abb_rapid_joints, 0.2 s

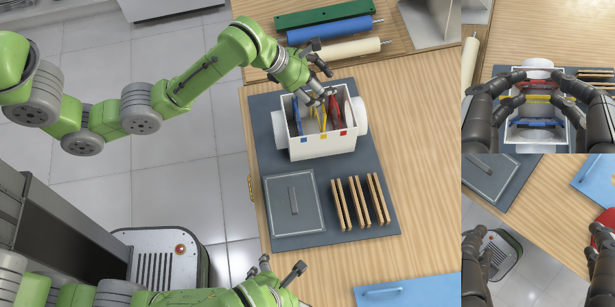R joints 7 9 80 39 131 158 163, 587 -182 158, 20 28 -94, 68 -73 -7, 126, tips 18 -74 147, 18 74 147, -18 74 147, -18 -74 147. L joints 5 12 84 35 34 -109 127, 698 254 232, 64 8 -76, 12 -99 0, 30, tips 18 23 147, 18 -23 147, -18 -24 147, -18 24 147. Torso joints 665. Base. Camera 622 -341 1064, -14 46 -88, 99 1 -16
T_ROB_R: MoveAbsJ [6.9,8.6,80.2,39.0,131.1,157.7,162.5], vmax, fine, tool0;
T_ROB_R: g_MoveTo 126.1;
T_ROB_R: Set_thumb [18.4,-73.8,146.7];
T_ROB_R: Set_index [18.4,73.7,146.7];
T_ROB_R: Set_middle [-18.4,73.7,146.7];
T_ROB_R: Set_ring [-18.4,-73.6,146.7];
T_ROB_L: MoveAbsJ [4.8,11.5,83.7,34.7,33.8,-109.0,126.9], vmax, fine, tool0;
T_ROB_L: g_MoveTo 30.0;
T_ROB_L: Set_thumb [18.4,23.2,146.8];
T_ROB_L: Set_index [18.4,-22.8,146.5];
T_ROB_L: Set_middle [-18.4,-23.9,146.6];
T_ROB_L: Set_ring [-18.4,24.1,146.7];
Set_torso [665.5];
Set_base [0.0,0.0,0.0];

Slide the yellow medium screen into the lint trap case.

T_ROB_R: MoveAbsJ [6.9,8.6,80.1,39.0,131.2,157.7,162.6], vmax, fine, tool0;
T_ROB_L: MoveAbsJ [4.7,6.4,81.9,37.8,31.2,-103.7,124.5], vmax, fine, tool0;
T_ROB_L: g_MoveTo 30.2;
T_ROB_L: Set_thumb [18.4,23.3,147.1];
T_ROB_L: Set_index [18.4,-23.1,146.6];
T_ROB_L: Set_middle [-18.4,-16.0,144.6];
T_ROB_L: Set_ring [-18.4,16.6,144.8];
Set_base [-0.1,-0.1,0.0];
